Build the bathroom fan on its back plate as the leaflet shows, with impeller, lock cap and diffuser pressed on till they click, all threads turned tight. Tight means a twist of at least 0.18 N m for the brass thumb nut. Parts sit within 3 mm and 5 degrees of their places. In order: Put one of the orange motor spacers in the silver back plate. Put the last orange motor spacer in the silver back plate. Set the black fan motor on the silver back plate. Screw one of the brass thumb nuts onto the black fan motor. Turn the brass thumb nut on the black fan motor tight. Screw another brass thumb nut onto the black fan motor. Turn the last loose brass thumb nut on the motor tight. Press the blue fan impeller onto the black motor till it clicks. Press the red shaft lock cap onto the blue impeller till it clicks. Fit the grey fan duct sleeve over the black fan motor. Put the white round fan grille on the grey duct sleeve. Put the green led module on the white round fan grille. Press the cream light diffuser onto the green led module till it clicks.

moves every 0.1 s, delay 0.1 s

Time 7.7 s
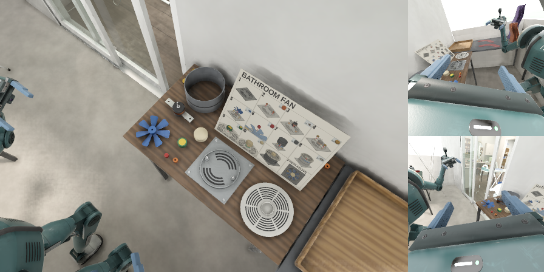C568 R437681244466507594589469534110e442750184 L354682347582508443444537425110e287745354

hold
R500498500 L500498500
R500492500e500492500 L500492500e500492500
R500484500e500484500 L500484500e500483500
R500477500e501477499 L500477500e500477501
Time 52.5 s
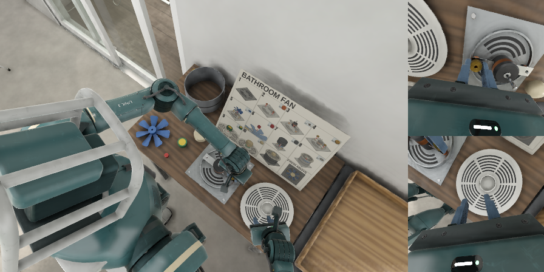C568 R539747276494588547600502509037e533667182 L518759315500600500441500580025e462681360

L501502500500555499500
L501502499500555499500
L501502499500552499500
L501502499500533499500
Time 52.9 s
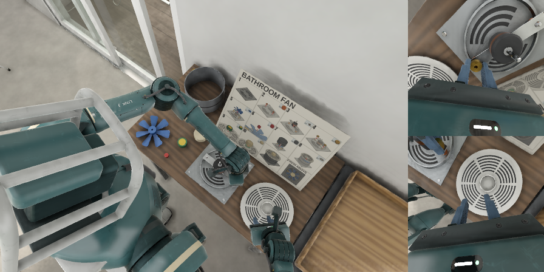C568 R539747276494588547600502509037e533667182 L518759315500600500517500599025e463679360

hold
hold
L501502499500501500500
hold
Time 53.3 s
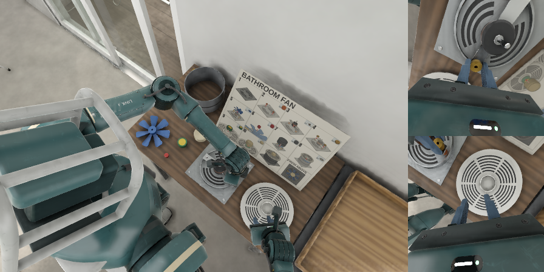C568 R539747276494588547600502509037e533667182 L518759315500600500536500593025e463679360

hold
L501502499499500499510
L501502499499500499507
L500501500500500500500
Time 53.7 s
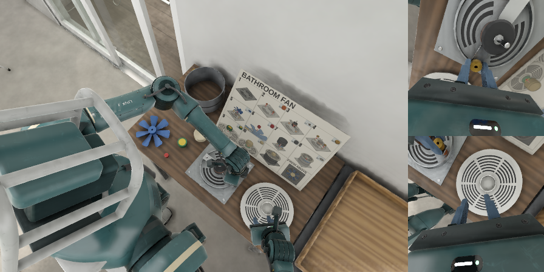C568 R539747276494588547600502509037e533667182 L518760315501600500536500593034e463679360

hold
L500500500500496500500
L500500500500477500500
L500500500500457500500
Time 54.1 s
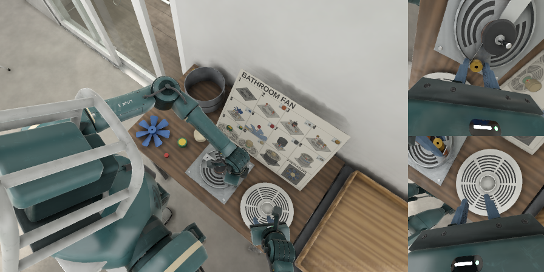C568 R539747276494588547600502509037e533667182 L518760315500600500530500595032e463679360

L500500500500447500500
L500500500500445501500e497509500
L500500500500445501500
L500500500500445500500
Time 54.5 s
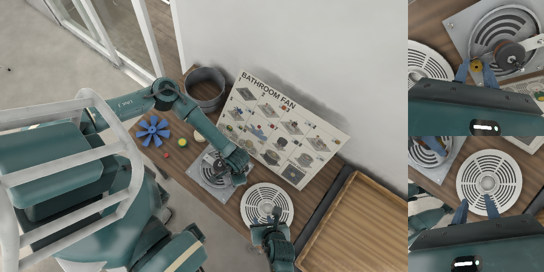C568 R539747276494588547600502509037e533667182 L518760315500600500454500589032e462682360

L500500500500445500500
L500500500500445500500
L500500501500445500500
L500501501500446500500
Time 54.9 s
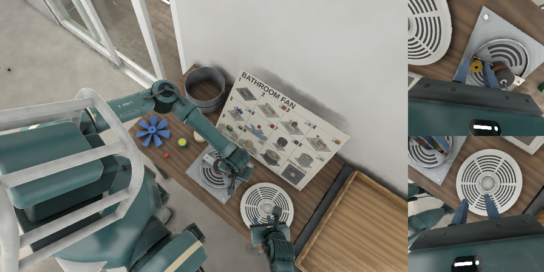C568 R539747276494588547600502509037e533667182 L518759315500600500404500526032e461685360

L500501500500446500500
L500500500499445500500
L500500500500445500500e495511499
L500500500500445500500
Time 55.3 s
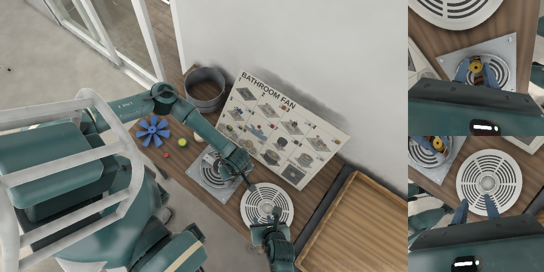C568 R539747276494588547600502509037e533667182 L518760315500600500415500447032e460688360

L500500500500445500500
L500500500500445500500
L500500500500445501500
L500500500500445500500
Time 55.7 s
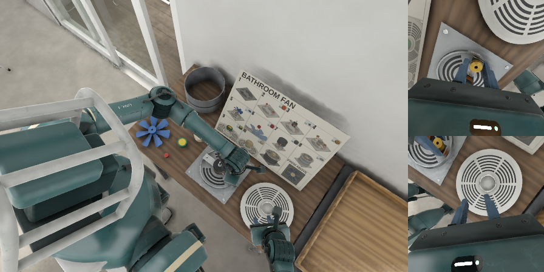C568 R539747276494588547600502509037e533667182 L518760315500600500481500402032e458692359

L500501500500445500500
L500500500500445500500
L500500500500446500500
L500500500500446500500
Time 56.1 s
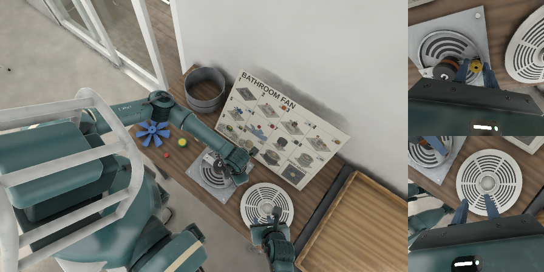C568 R539747276494588547600502509037e533667182 L518760315500600500559500420032e457697358

L500501500500445501500e494515493
L500500500500445501500
L500500500500445500500
L500500500500445500500
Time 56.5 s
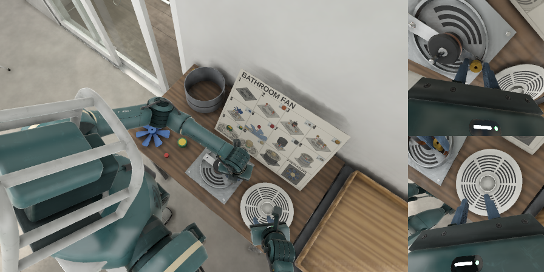C568 R539747276494588547600502509037e533667182 L518760315500600500599500489032e454703355

L500501500500445500500
L500500500500449500500
L500500500500468500500
hold
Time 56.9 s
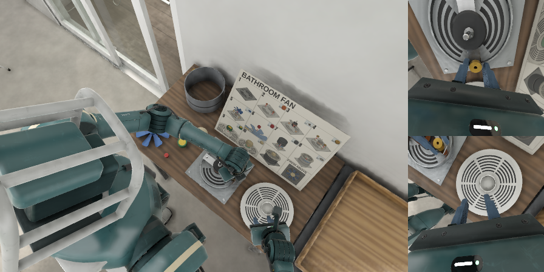C568 R539747276494588547600502509037e533667182 L518760315500600500580500561032e452707352

hold
L500500500500500500468
hold
hold
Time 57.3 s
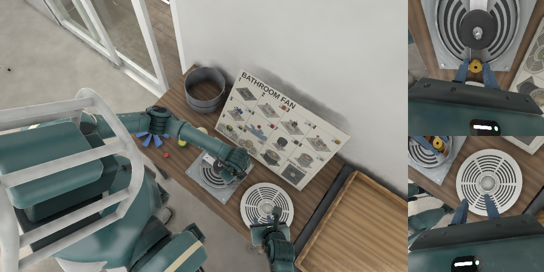C568 R539747276494588547600502509037e533667182 L518760315500600500577500564028e452707352

hold
L500500501500504500500
L500500501500523500500
L500500501500544500500
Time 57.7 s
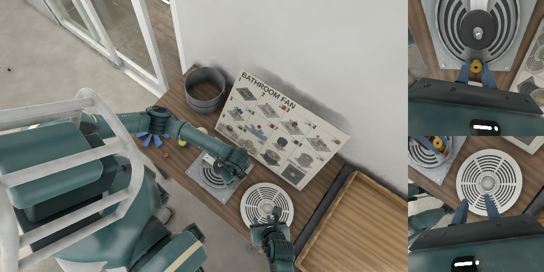C568 R539747275494588547600502509037e533667182 L518760315500600500581500559025e453706352

L500500500500553500500
L500500500500555499500
L500500500500555499500
L500500500500555499500
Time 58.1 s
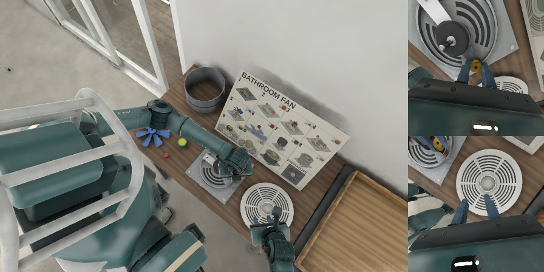C568 R539747276494588547600502509037e533667182 L518760315500600500599500484025e455701356

L500500500500555499500
L500500500500555499500
L500500500500555499500
L500499500500555499500
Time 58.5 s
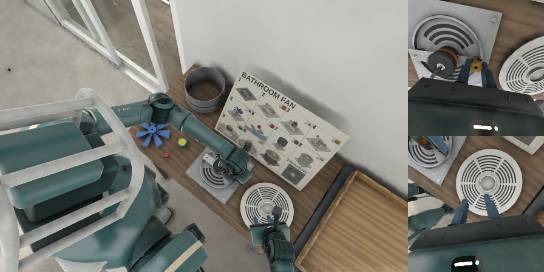C568 R539747276494588547600502509037e533667182 L518760315500600500555500417025e457695358

L500499500500555499500
L500499500500555499500
L500499500500555499500
L500499500500555500500
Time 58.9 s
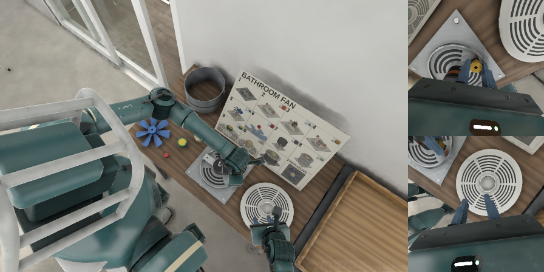C568 R539747276494588547600502509037e533667182 L518760315500600500476500403025e459691359

L500499500500555500500
L500499500500555499500
L500499500500554499500
L500499500500555499500
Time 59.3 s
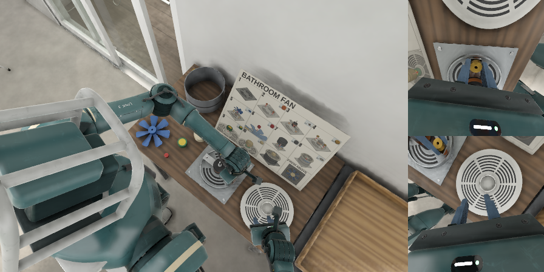C568 R539747276494588547600502509037e533667182 L518760315500600500413500451025e460687360

L500499500500555499500
L500499500500555499500
L500499500500555499500
L500499500500555499500
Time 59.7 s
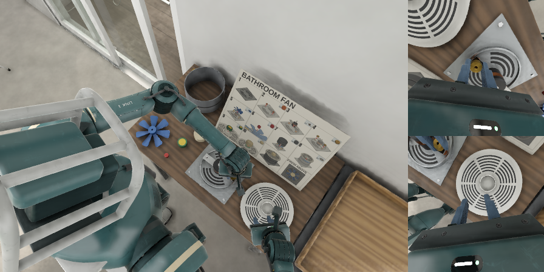C568 R539747276494588547600502509037e533667182 L518760315500600500405500531025e462683360

L500499500500555499500
L500499500500555499500
L501499500500555499500
L501499499500555499500
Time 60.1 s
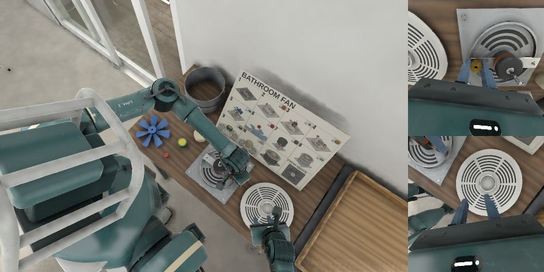C568 R539747276494588547600502509037e533667182 L518760315500600500458500591025e463681360

L501499499500555499500
L501499499500551499500
L500499499500532499500
hold
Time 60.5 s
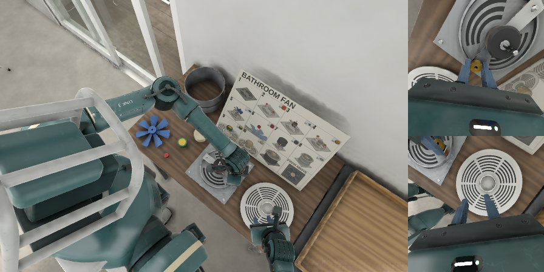C568 R539747276494588547600502509037e533667182 L518760315500600501532499595025e463679360

L500499499500502500500
hold
hold
L501499499500500500510
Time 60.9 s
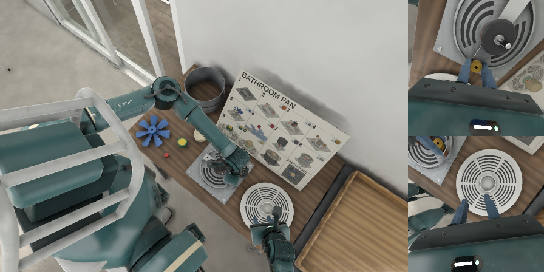C568 R539747276494588547600502509037e533667182 L518760315500600500536499593025e464679360

L501499499500500500507
hold
hold
L499500501500496500500
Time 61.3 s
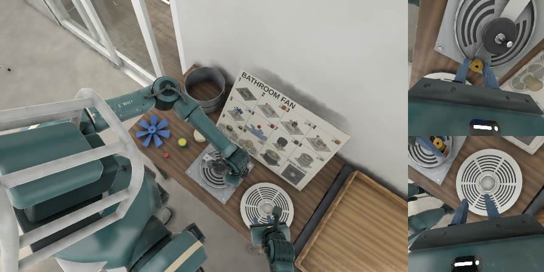C568 R539747275494588547600502509037e533667182 L518760315500600500537500593032e464679360

L499500501500477500500
L500500500500456500500
L500500500500447500500e497508501
L500500500500445500500
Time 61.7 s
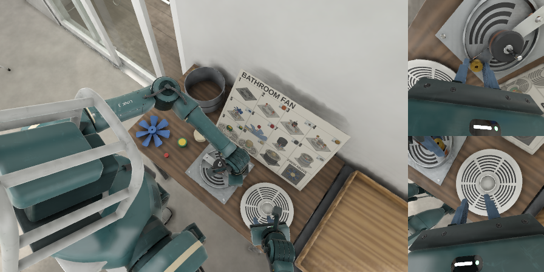C568 R539748276494588547600502509037e533667182 L518760315500600501483499599032e463680360

L500501500499445500500
L500500500499446500500
L500500500500445501500
L500500500500445501500
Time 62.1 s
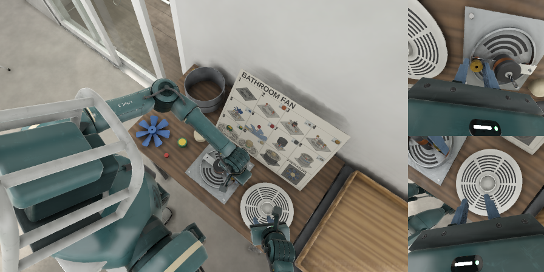C568 R539747276494588547600502509037e533667182 L518760315500600500416500555032e462683360

L500500500500445500500
L500500501500445500500
L500500501500445500500
L500500500500445500500e496509500
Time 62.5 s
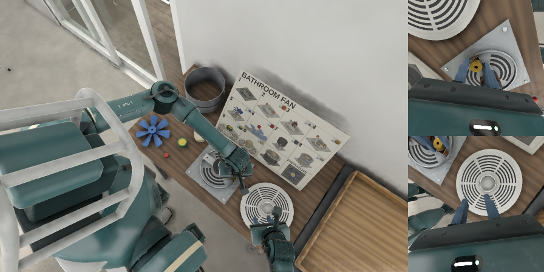C568 R539747276494588547600502509037e533667182 L518760315500600500403500475032e461686360

L500500500500446500500
L500500500500445500500
L500500500500445500500
L500501500500445501500
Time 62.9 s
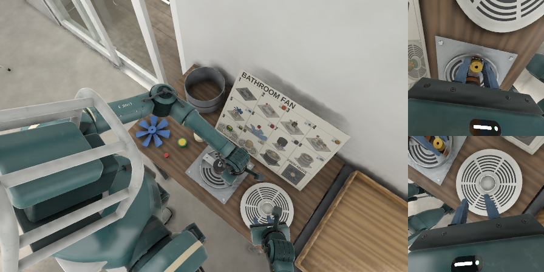C568 R539747276494588547600502509037e533667182 L518760315500600500452500412032e459690360

L500500500500445500500
L500500499500445500500e495513497
L500500500500445500500
L500501500500446500500
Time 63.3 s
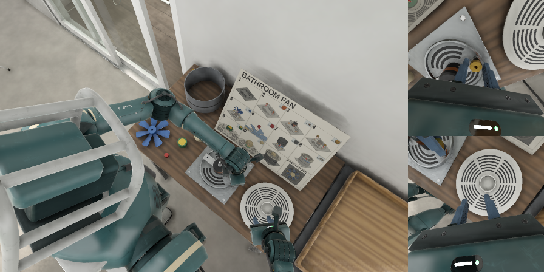C568 R539747276494588547600502509037e533667182 L518760315500600500532500405032e458695358

L500500501500446500500
L500500500500445500500
L500500500500445501500
L500500500500445501500
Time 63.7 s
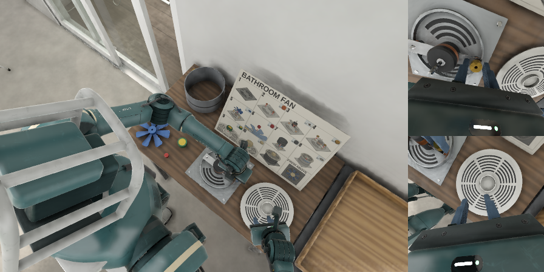C568 R539747276494588547600502509037e533667182 L518760315500600500591500459032e456699357

L500500500500445500500
L500500500500449500500
L500500500500468500500
hold
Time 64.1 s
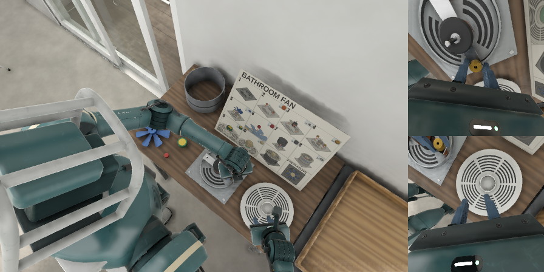C568 R539747276494588547600502509037e533667182 L518760315500600500596500526032e454703354

hold
L500500500500500500468
hold
hold
